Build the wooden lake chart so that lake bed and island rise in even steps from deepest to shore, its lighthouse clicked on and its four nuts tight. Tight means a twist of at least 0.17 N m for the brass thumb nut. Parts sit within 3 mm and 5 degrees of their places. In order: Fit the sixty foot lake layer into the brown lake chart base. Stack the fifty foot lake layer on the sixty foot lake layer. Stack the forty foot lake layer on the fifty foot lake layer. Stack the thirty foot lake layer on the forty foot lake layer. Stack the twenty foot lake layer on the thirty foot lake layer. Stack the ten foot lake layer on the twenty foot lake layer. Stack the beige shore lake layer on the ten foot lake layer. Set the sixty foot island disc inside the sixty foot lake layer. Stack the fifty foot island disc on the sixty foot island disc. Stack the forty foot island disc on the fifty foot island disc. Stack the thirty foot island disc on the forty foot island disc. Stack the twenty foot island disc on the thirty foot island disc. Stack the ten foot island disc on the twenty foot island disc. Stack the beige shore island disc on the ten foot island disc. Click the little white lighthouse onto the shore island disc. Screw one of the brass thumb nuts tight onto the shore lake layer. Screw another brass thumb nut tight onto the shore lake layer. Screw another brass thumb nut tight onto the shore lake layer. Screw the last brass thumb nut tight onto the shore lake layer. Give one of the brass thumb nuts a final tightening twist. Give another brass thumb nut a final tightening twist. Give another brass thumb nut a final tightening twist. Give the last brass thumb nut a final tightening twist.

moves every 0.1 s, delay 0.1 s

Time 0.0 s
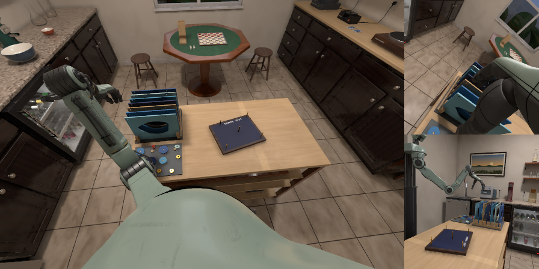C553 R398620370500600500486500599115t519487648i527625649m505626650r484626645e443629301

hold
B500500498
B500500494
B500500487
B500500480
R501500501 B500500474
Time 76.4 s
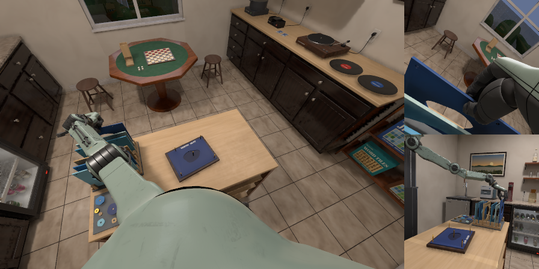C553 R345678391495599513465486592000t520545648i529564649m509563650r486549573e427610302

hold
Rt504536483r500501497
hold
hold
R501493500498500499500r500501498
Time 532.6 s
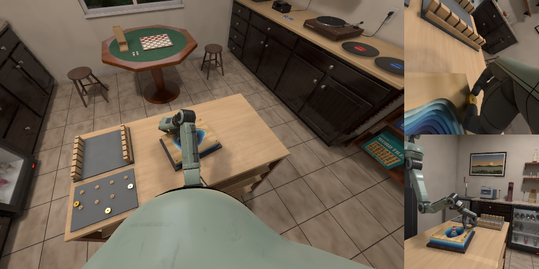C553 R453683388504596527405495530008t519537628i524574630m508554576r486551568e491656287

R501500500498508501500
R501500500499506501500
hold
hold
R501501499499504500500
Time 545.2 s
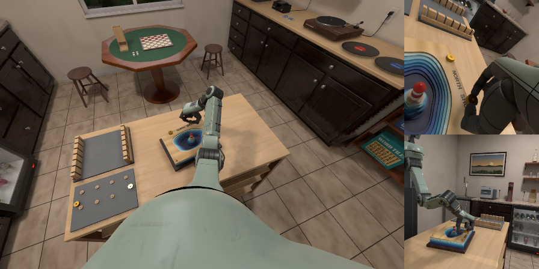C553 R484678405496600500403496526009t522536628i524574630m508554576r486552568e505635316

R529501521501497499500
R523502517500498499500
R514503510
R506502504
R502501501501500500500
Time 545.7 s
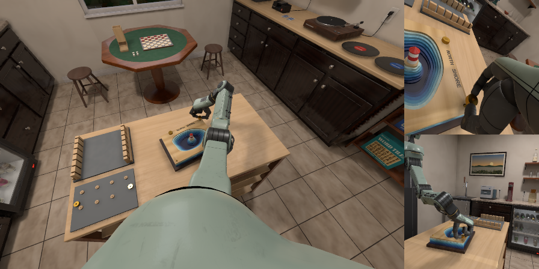C553 R496679413496600500403496522009t522536628i524574630m508554576r486552568e513618327

hold
hold
hold
R500502500
R500503499
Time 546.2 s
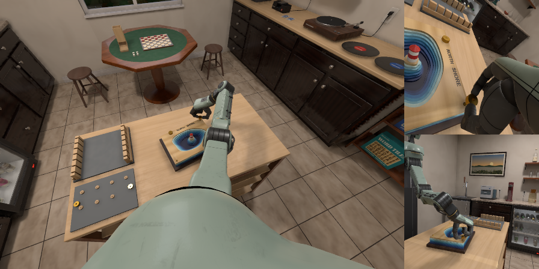C553 R497679414495600501403495522009t522536628i524574630m508554576r486552568e514618327

R500504499
R500506499
R500506500
R500506500
R499504500
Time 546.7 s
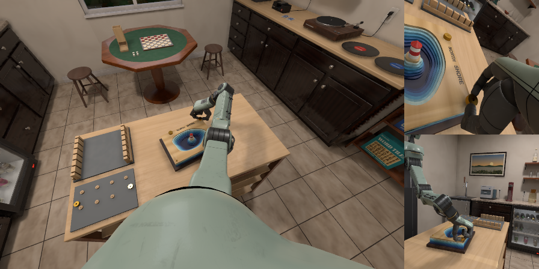C553 R497682413495600501403495522009t522536628i524574630m508554576r486552568e514618327

R499503500
hold
hold
R500500500501502499500
R500500500501505499500t501506498i501493496
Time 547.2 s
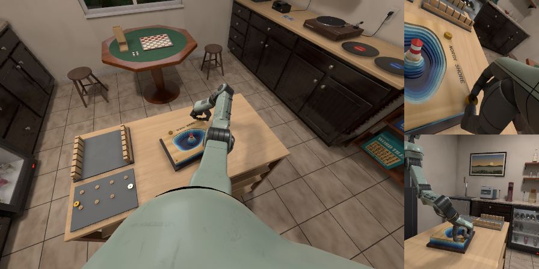C553 R497683413496600501403496522009t522536628i524574630m508554576r486552568e514618328

R500500499502510499500
R500500499503514499500
R501500499504518499500
R501500499504522498500
R500500499504527498500
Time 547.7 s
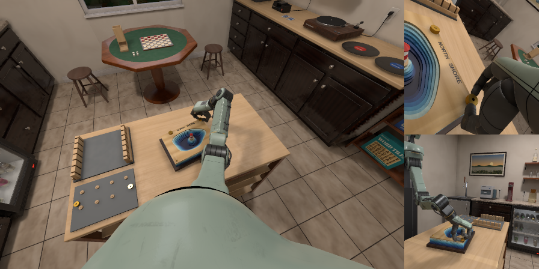C553 R497683413499600507411496546009t522536628i524574630m508554576r486552568e512632317

R500500499503531498500
R500500499502533498500
R500500499501535499500
R500500499500535502500
R500500499498534506500
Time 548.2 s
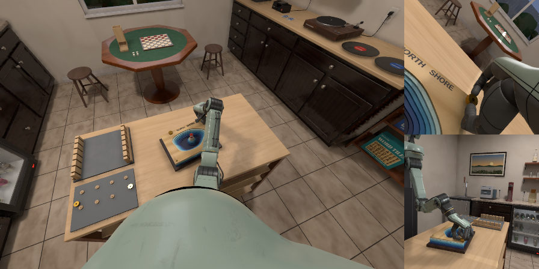C553 R498683413506599508454496589009t522536628i524574630m508554576r486552568e504647302

R500500499498533507500
R500500498499532505500
R500500498500532504500
R499500499501532505500
R499500498501532505500
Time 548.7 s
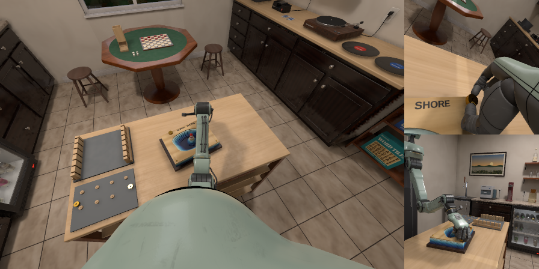C553 R498683412498600505515495599009t522536628i524574630m508554576r486552568e498651296

R499500498502532506500
R499500499503533506500
R499500499504533506500
R498500499505533505500
R498500499505534504500
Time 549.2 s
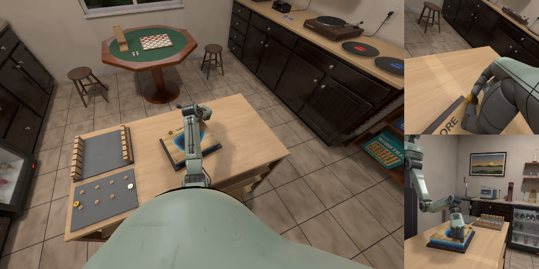C553 R498683412491599515570496572009t522537628i524574630m508554576r486552568e493651296

R498500499504534502500
R498500499503535501500
R498500500502536501500
R497500500501535500500
R498500500500532500500
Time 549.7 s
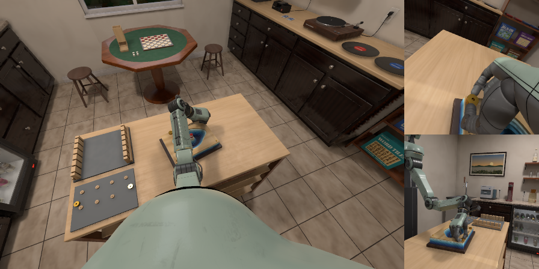C553 R497683412501597525599496513009t522536628i524574630m508554576r486552568e485644304

R498500501499528500500
R498500501498524500500
R499500500497520500500t502505499
R499500500498514500500
R499499500498509500500
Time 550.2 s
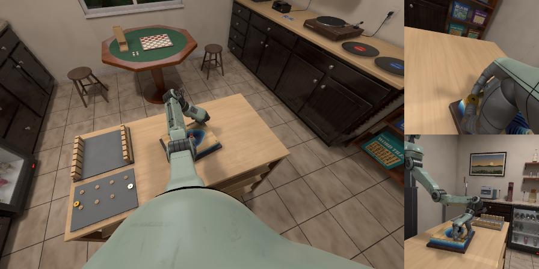C553 R497683412512597521594496467009t522536628i524574630m508554576r486552568e479627321

hold
hold
hold
Rt501503499i501495498
R500498501500499500500t500501500i500499500
Rt500499500i500501500
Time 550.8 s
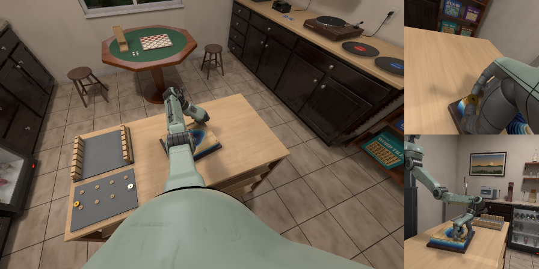C553 R497683412513597519593495463009t523536628i524575630m508554576r486552568e478622325

R500498500500499500500
R500498500500498500500t500499499i500501499
R500499500500496500500t500498500
R500499500501490500500t500495500i499503499
R500499499502484500500t500497500i499504499
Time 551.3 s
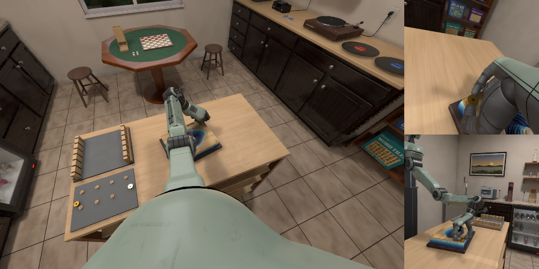C553 R497682412511597520595496468012t522534628i523577630m508554576r486552568e479624323

R501499499502480500500i499503500
R501500499501476499500i500502501m500499506r500498505
R502500500500472499500m500498509r500497508
R502501500499468500500m500499510r500497508
R501500500498466500500m500500507r500499506
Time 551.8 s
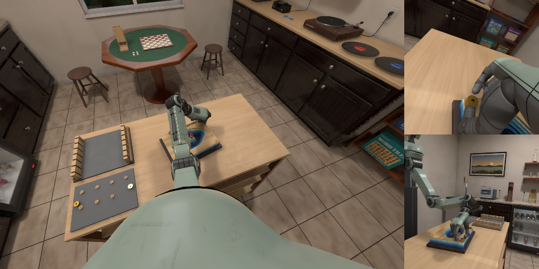C553 R497682412501597524599496513016t522531628i523581630m508552583r486549574e483641309

R501500500497465499500m500500505r500499504
R501500501496466497500
R501500501496466497500r500500502
R501500501496467496500
R501500501496468495500
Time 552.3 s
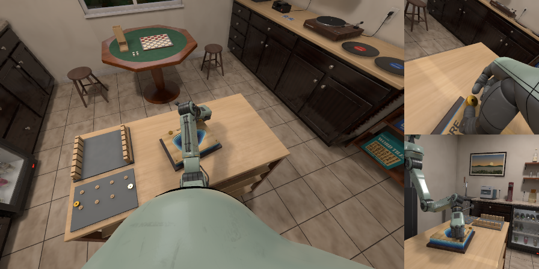C553 R497682412492599514570495571016t522531628i523581630m508552589r486548579e491650297

R500501501496468494500
R500500501497468494500
R500500501498468494500
R501500501499468495500
R500500501499468496500
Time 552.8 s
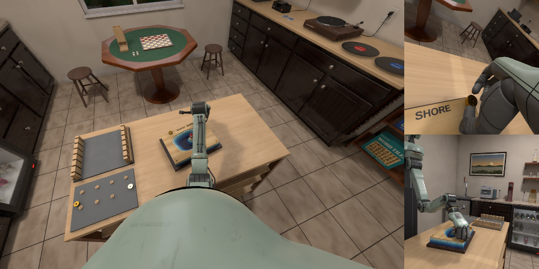C553 R498682412499600505515495599016t522531628i523581630m508552589r486549580e497651296

R500500501500467495500
R500500500501467494500
R500500500503467493500
R499500501504466491500
R499500500506466491500
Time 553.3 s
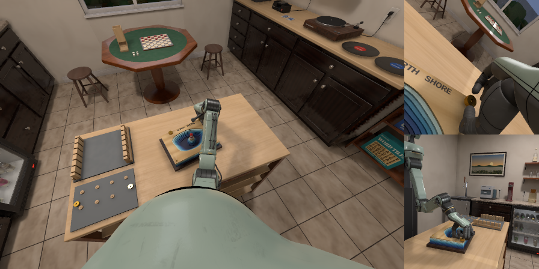C553 R498682413508599510454495588016t522531628i523581630m508552589r486549580e503648300

R500500500507467492500
R500500500508467493500
R500500499508467494500
R500500499507466496500
R500500500506466498500
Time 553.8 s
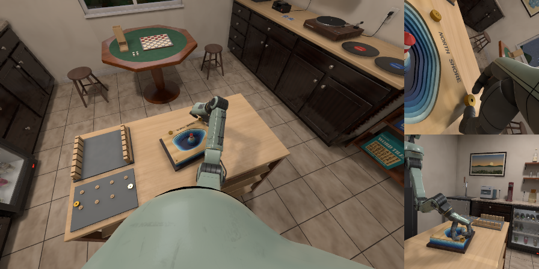C553 R497681414510595530409496542016t522531628i523581630m508552589r486549580e507645304

R500500501504467499500
R500502500502470500500
R500502500500473500500
R500502500498478500500
R500501500498482499500
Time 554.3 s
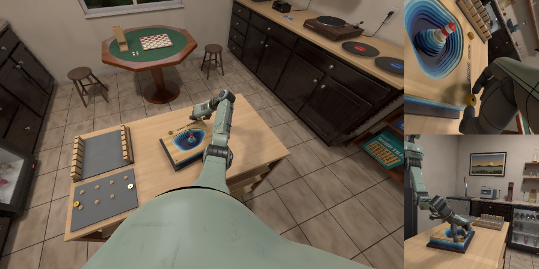C553 R496682414491593536401496486016t522531628i523581630m508552589r486549580e513632317

R500501500498487499500
R499500500498493499500
R499500500499497500500
R500500499
hold
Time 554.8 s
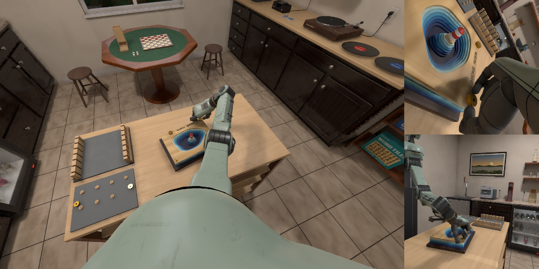C553 R496683414486594531405496470016t522531628i523581630m508552589r486549580e515620326

R500500500
Rt500501500i500499500
Rt500505500i500495500
R500500500500501500500
Ri501495500
R501500499500501500500t500497500i500498500
Rt500500499i500498499r500500499
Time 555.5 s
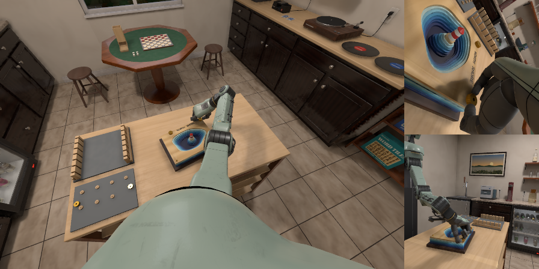C553 R496683414486594531405496470010t522535628i524576630m508552589r486549580e515620326

Rt500503499i500496498m500500497r500500496
R500500500500502500500t500507498i501493497m500500496
R500500500501504500500t501506498r500500496
R500500500502510500500t501507498i502492497m500500496r500500497
R501500500502516500500m500500496r500500497
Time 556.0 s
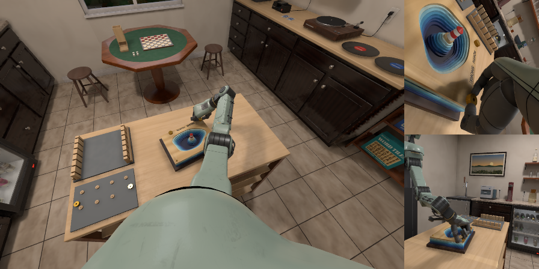C553 R496683414487594532404496474008t522536628i524574630m508552585r486549576e514623324

R501500499501521500500i501492497m500500496r500501497
R501500499501525500500m500500496r500501497
R500500500499529501500m500500496r500501497
R501500500497533501500
R501500500495534502500t501507497m500501497r500501497
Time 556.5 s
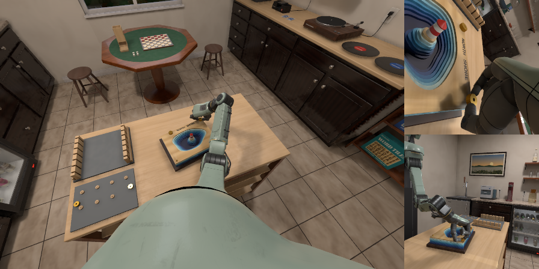C553 R497683414502594535401496516007t522537628i524574630m508552579r486550571e510639310

R501500500493534503500
R501500500492534505500
R501500500492534507500
R501500500493533508500
R502500499494533509500
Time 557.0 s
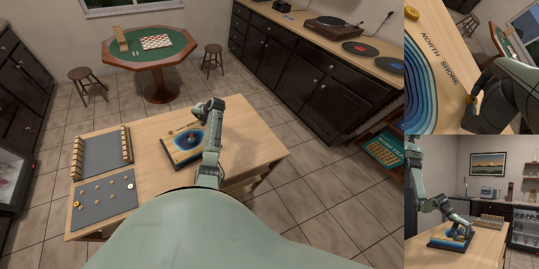C553 R498683413511598517431496573008t522537628i524574630m508553576r486551568e505646302

R501500499495533509500
R501500499497533508500
R501500499499532507500
R501500499499532505500
R500500498500532504500
